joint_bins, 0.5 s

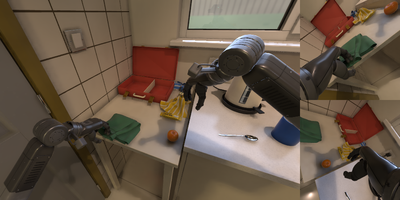R joints 93 20 -59 91 67 -89 30, 541 -6 1051, 0 0 -100, 82 57 0, 46, tips 15 17 124, 24 77 125, 6 78 125, -10 40 66, -21 39 60. L joints 2 43 23 128 54 -79 1, 419 363 869, 19 -5 -98, -96 21 -20, 32, tips 15 -23 125, 24 -70 125, 6 -70 125, -10 -40 66, -22 -39 60. Torso joints 225. Base. Head 17 29. Camera 134 29 1330, 78 26 -57, 30 -95 -3

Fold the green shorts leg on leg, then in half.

128 128 128 128 128 128 128 121 128 128 128 128 128 128 128 128 128 128 128 128 128 128 128 124 130 134 137 126 118 138 84 128 128 128 128 128 128 128 128 128 128 128 128 128 128 128 128 128 128 128 128 128
